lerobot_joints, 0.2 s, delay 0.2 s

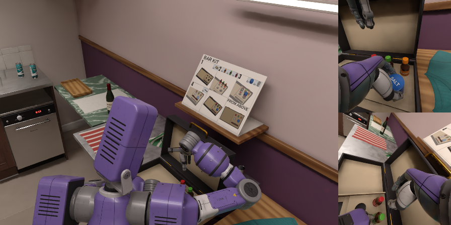R joints 96 61 -46 130 70 -95 48, 457 -206 211, -3 -3 -100, 98 17 -4, 29, tips 15 25 124, 21 69 126, 4 69 125, -12 69 122. L joints 80 4 -81 117 20 -81 93, 350 -222 59, -12 -48 -87, -96 28 -2, 46, tips 15 -14 124, 22 -74 126, 4 -76 125, -13 -68 121. Torso joints 411. Base. Camera -599 -277 1077, 87 12 -48, 13 -99 0
{"right_j1.pos": 96.3, "right_j2.pos": 61.5, "right_j3.pos": -45.6, "right_j4.pos": 129.5, "right_j5.pos": 69.6, "right_j6.pos": -94.8, "right_j7.pos": 47.6, "right_grip.pos": 30, "right_thumb_x.pos": 14.8, "right_thumb_y.pos": 25.2, "right_thumb_z.pos": 124.4, "right_index_x.pos": 20.6, "right_index_y.pos": 68.9, "right_index_z.pos": 125.7, "right_middle_x.pos": 4.0, "right_middle_y.pos": 68.7, "right_middle_z.pos": 124.9, "right_ring_x.pos": -12.5, "right_ring_y.pos": 68.7, "right_ring_z.pos": 121.9, "left_j1.pos": 79.8, "left_j2.pos": 4.0, "left_j3.pos": -81.2, "left_j4.pos": 117.1, "left_j5.pos": 19.6, "left_j6.pos": -81.4, "left_j7.pos": 93.4, "left_grip.pos": 48, "left_thumb_x.pos": 15.3, "left_thumb_y.pos": -13.7, "left_thumb_z.pos": 124.4, "left_index_x.pos": 21.7, "left_index_y.pos": -74.3, "left_index_z.pos": 125.5, "left_middle_x.pos": 4.2, "left_middle_y.pos": -76.0, "left_middle_z.pos": 125.3, "left_ring_x.pos": -12.8, "left_ring_y.pos": -68.4, "left_ring_z.pos": 121.2, "t1.pos": 410.8, "forward.pos": 0.0, "left.pos": 0.0, "turn_left.pos": 0.0}

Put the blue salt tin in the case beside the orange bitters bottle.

{"right_j1.pos": 96.3, "right_j2.pos": 61.5, "right_j3.pos": -45.6, "right_j4.pos": 129.5, "right_j5.pos": 69.6, "right_j6.pos": -94.8, "right_j7.pos": 47.6, "right_grip.pos": 29, "right_thumb_x.pos": 14.8, "right_thumb_y.pos": 25.3, "right_thumb_z.pos": 124.4, "right_index_x.pos": 20.8, "right_index_y.pos": 69.2, "right_index_z.pos": 125.0, "right_middle_x.pos": 4.1, "right_middle_y.pos": 67.9, "right_middle_z.pos": 124.9, "right_ring_x.pos": -12.4, "right_ring_y.pos": 68.8, "right_ring_z.pos": 121.9, "left_j1.pos": 78.8, "left_j2.pos": 4.4, "left_j3.pos": -82.0, "left_j4.pos": 116.3, "left_j5.pos": 18.4, "left_j6.pos": -79.9, "left_j7.pos": 93.4, "left_grip.pos": 33, "left_thumb_x.pos": 17.1, "left_thumb_y.pos": -36.7, "left_thumb_z.pos": 120.4, "left_index_x.pos": 20.4, "left_index_y.pos": -59.7, "left_index_z.pos": 122.5, "left_middle_x.pos": 4.4, "left_middle_y.pos": -67.6, "left_middle_z.pos": 122.8, "left_ring_x.pos": -12.5, "left_ring_y.pos": -66.9, "left_ring_z.pos": 120.7, "t1.pos": 410.8, "forward.pos": 0.0, "left.pos": 0.1, "turn_left.pos": 0.0}
